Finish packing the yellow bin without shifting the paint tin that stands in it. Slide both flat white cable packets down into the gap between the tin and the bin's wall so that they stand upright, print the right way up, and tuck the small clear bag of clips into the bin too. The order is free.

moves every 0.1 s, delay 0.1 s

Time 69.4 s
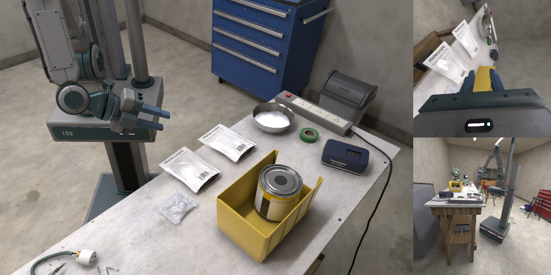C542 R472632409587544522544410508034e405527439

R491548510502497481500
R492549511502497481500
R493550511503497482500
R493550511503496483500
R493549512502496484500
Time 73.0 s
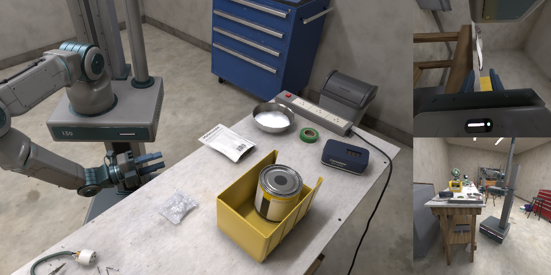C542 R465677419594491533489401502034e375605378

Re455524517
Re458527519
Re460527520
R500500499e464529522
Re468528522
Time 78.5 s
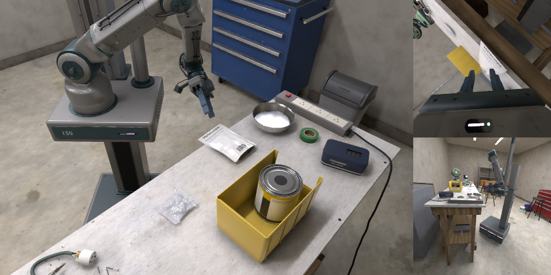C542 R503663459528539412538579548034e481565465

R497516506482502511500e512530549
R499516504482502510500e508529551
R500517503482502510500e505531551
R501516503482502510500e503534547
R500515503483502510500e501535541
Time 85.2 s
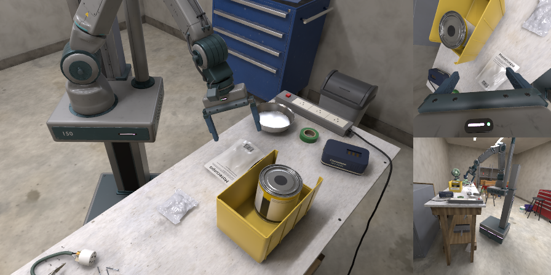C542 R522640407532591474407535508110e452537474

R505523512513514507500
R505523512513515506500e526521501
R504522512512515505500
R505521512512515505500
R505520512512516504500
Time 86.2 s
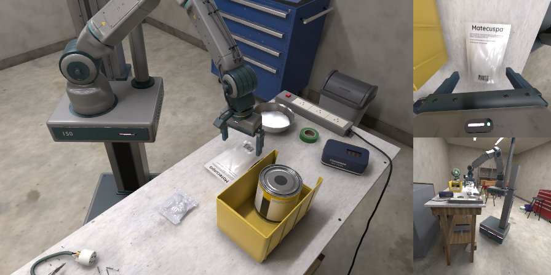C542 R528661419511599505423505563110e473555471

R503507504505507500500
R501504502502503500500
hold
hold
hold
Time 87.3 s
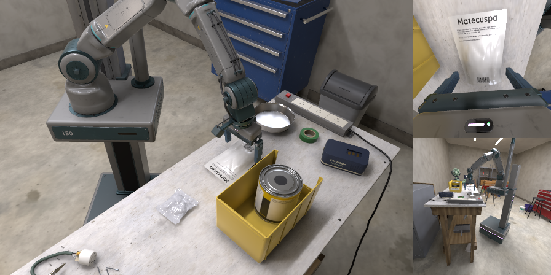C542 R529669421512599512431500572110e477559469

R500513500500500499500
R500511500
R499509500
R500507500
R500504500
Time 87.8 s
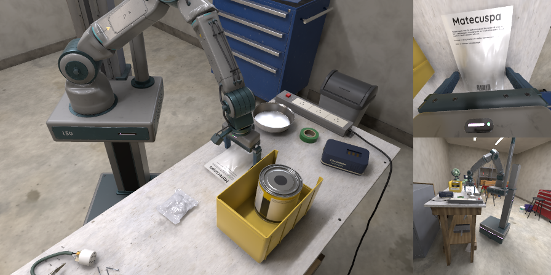C542 R529675421513598512431500572110e479562467

R500502500
Re501503504
hold
R500499501500500500497
hold
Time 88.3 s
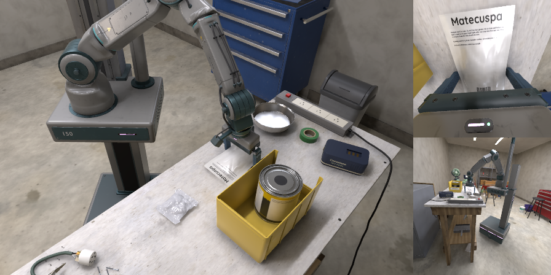C542 R529676421513598512431500572110e480563468

R499499499500500500497
R500500499
R500500500500500500497
R500500500
hold
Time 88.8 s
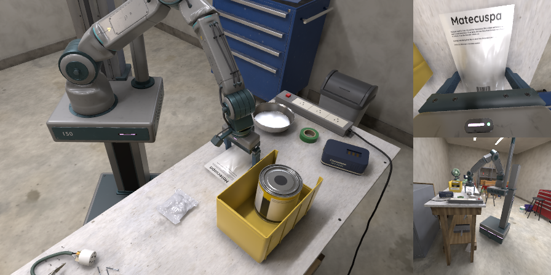C542 R529676421513598512431500572103e479563468

R500500500500500500497
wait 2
R497499499500504500500
R494497497500508500500
R489497495500514500500
R486498494500518500500
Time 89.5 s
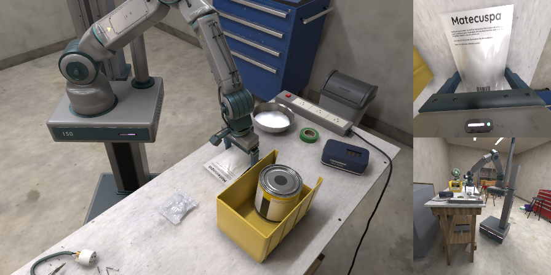C542 R528676421513598511435500576101e479562468

R485500493500520500500
R485499493500520500500e497496506
R485499493500520500500
R485500494500520501500
R484500493500520501500
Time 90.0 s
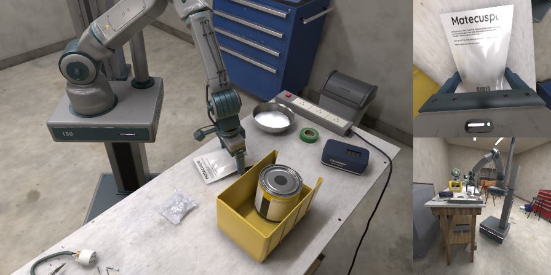C542 R521675418517598507463500593101e477560470

R484500492499520500500
R484499493499520500500
R485499493500520500500e499498506
R485499493500520500500e500500506
R484500493500520500500e500500506
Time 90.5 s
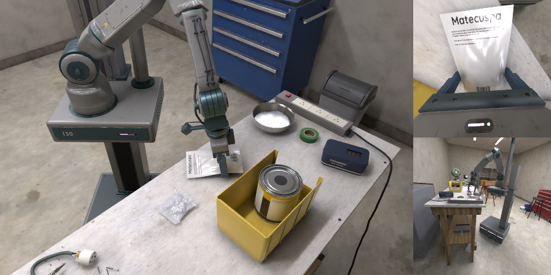C542 R513675414518598500497500600101e475558472

R484500493500520500500
R484500493500520500500
R484500493500520500500
R484499493500520500500
R484499493500521500500e501502506
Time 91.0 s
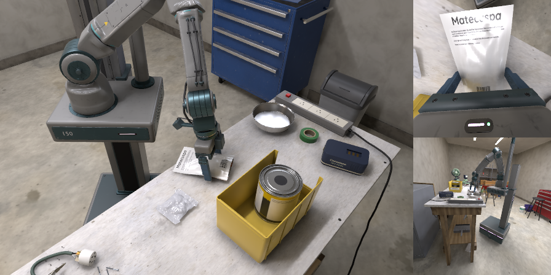C542 R506675411517598495532500595101e475557474

R485499493500520500500
R485500494500519501500
R485500493499519501500
R487501494499516500500
R490501496500512500500
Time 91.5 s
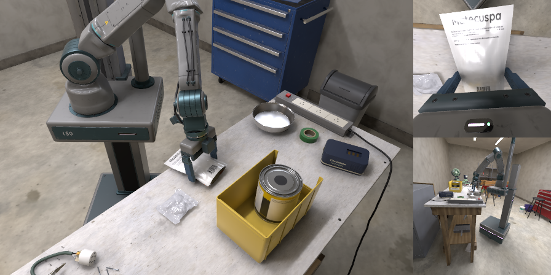C542 R498675407513598489562500578101e475558477

R494501498500507500500
R496501499500504500500
R499501500
R499501500500500500509
R500501500500500500500
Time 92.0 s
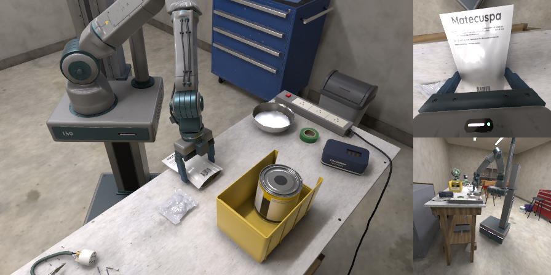C542 R495676406512598487572500570101e476558477

R500500500
hold
hold
hold
R500498500e501502503
R500491500
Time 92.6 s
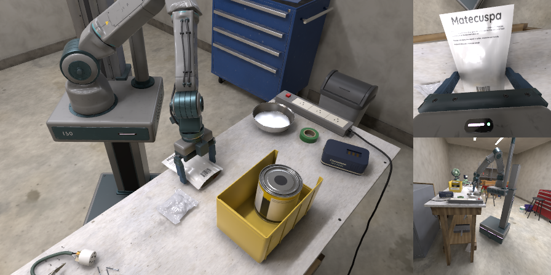C542 R495676406512598487572500570110e476559477

R499482500
R495475501502500497500
R490475502504501494500
R483483504508501489500e475472479
R477493506511501486460
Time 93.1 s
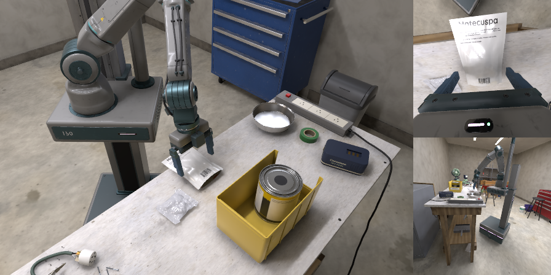C542 R493667407518598491572494569110e470552477

R474499506512502484460
R474500506512502484460
R474501507512502483463
R475501507512502483500e494502460
R476502506512502483500
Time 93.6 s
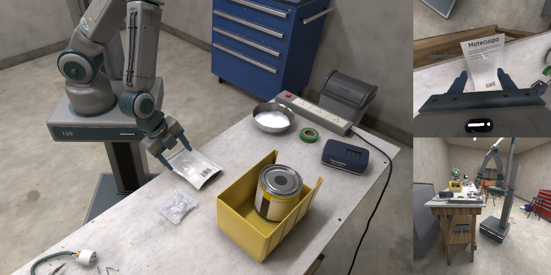C542 R480666410544589509567460562070e459543458

R477502506512502484500
R478503506512502483500
R479503505512502483500
R481505505512502483500
R483505505512501483500
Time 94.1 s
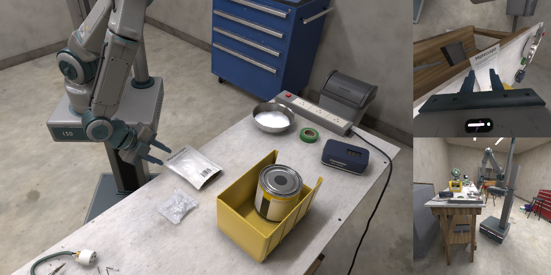C542 R469667413568569523553431549034e459550435

R484506505512501483500e496539444
R485506505512502483500
R488508505512502483500
R490508505512502483500e478540449
R492508504512502484500e466536451
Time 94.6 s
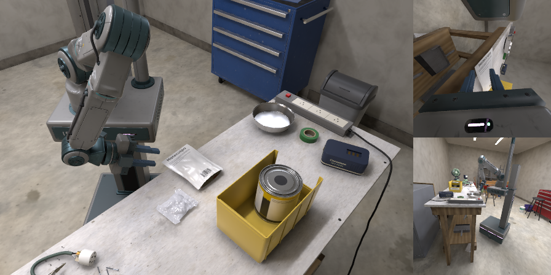C542 R461671415586541532531411532034e455569407

R494508504512502484500e456533453
R497509504512501483500e450534456
R499509504512501483500e451537462
R501508503511502484500e456538470
R502507503510502485500e462537476
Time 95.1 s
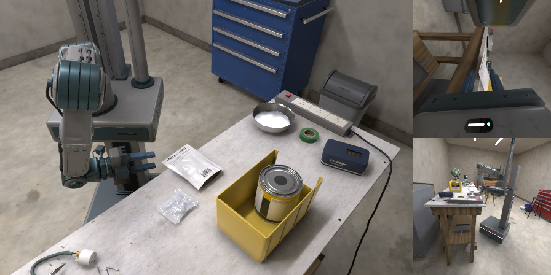C542 R459676417594508534504401512034e434587385

R502506502508501489500e472529484
R501504501505501493500e480518490
R501502501502500497500
R500501500501500499500
R500500500
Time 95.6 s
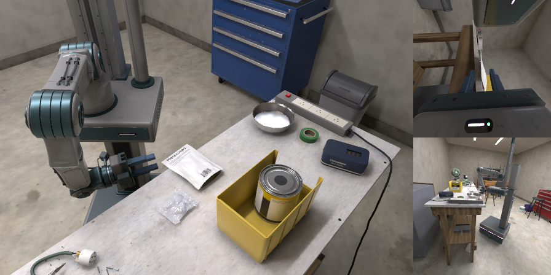C542 R460678418594491533489401503034e421600378

hold
hold
R507500502500500500492e495498499
R514499505e492497499
R524497509e500496501
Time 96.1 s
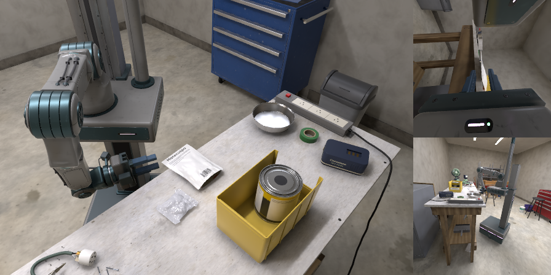C542 R462678418594490533489401502026e420600377

R530497511500499500500
R534497513
R532498512
R525498509
R518498506
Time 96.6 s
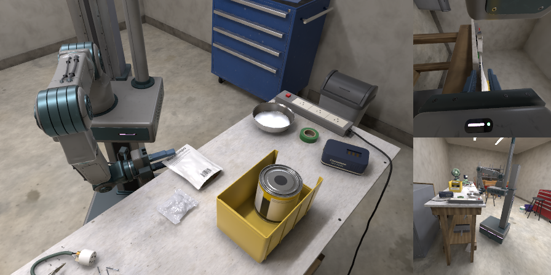C542 R477676424594490534489401502026e425598379

R510498504
R505499502
R502500501
hold
hold
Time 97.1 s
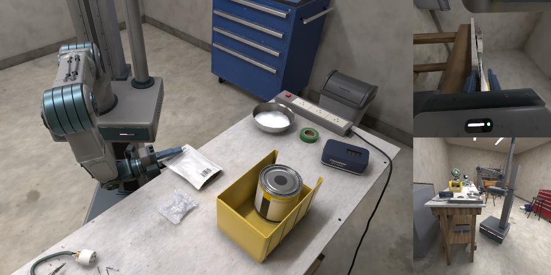C542 R481676425594490533489401502026e428598380

R499500500500500500474
hold
hold
R500500500
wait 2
R500489498501500501500e502487504
R500476495503501501500e500474507
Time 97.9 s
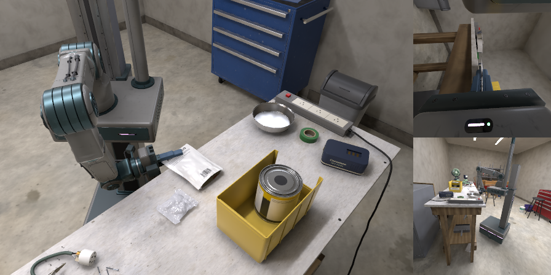C542 R481676425594490533489401502003e428598380

R500460488508505501500
R499451480513508501500
R500447474516510501500
R502447472517510501500
R504450470517510501500e485449525
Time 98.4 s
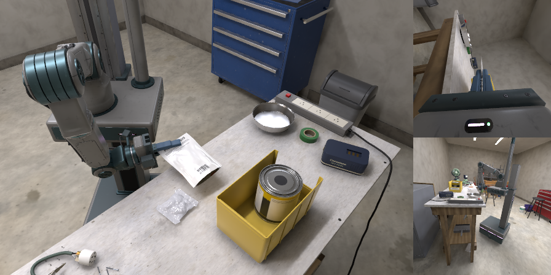C542 R481657418597488523491401487003e423578385

R506452469517510501500
R509455469517510501500
R511458469518511501500
R512461468518511501500
R514465468517510501500
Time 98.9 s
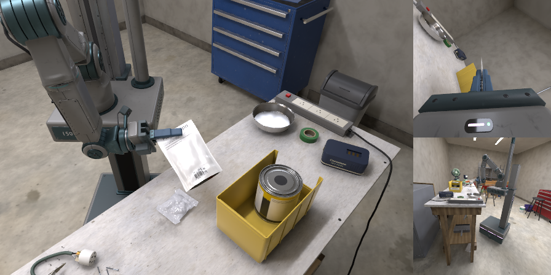C542 R484634403599487502489409460003e416554400

R516468469517510501500
R517470469517511502500
R518472470518511502500
R518475470518511502500
R520478470517510502500
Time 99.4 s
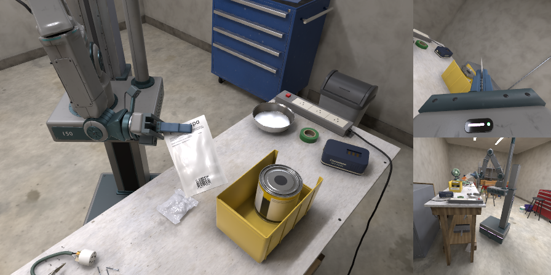C542 R492617387598493481482425437003e414539418

R521480471517510502500
R521483472517511502500
R522485473517511502500
R522487473517511502500
R523489474517510502500
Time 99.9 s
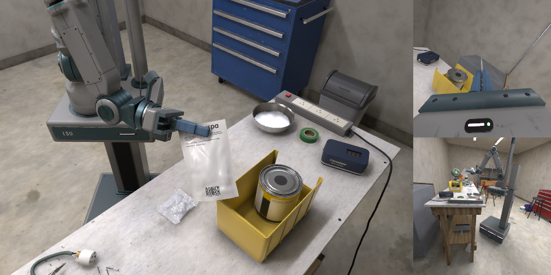C542 R502607372593504463471446421003e414532430

R524491475518510502500
R524492475518511502500
R524494476517511502500
R524496477517511502500
R525499478517510502500
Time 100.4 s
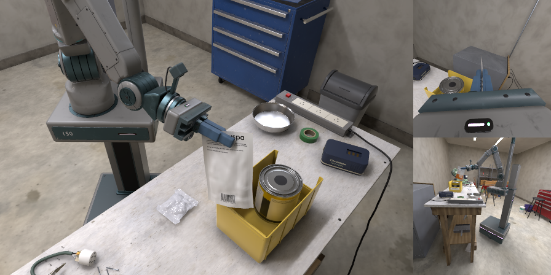C542 R514603360584520450457471415003e417531432

R525500479517510502500e518506496
R525502480517510502500e523507497
R523502483515509501500e523508497
R517502487512507501500
R510501491507505501500
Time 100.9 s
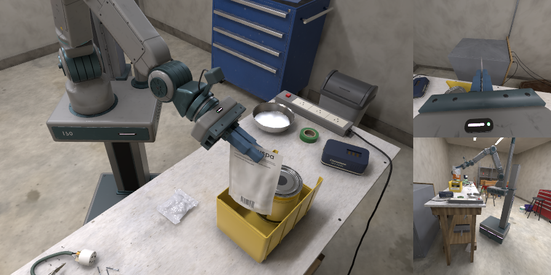C542 R527603349575538446443495418003e426535430

R504500496503503501500
R502500499501501500500
R500499500
hold
hold
